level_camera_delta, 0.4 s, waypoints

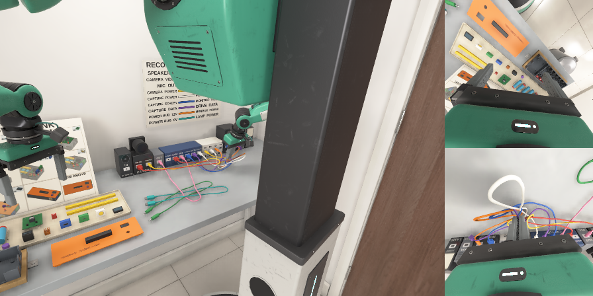R 55 472 1042, -23 94 24, -73 0 -68, 3. L -423 335 508, 0 100 0, -36 0 -93, 110. Base. Camera 548, 2 39 92, 100 -5 0

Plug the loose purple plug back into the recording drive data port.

R486500491493534495497 L500500500 B500500500
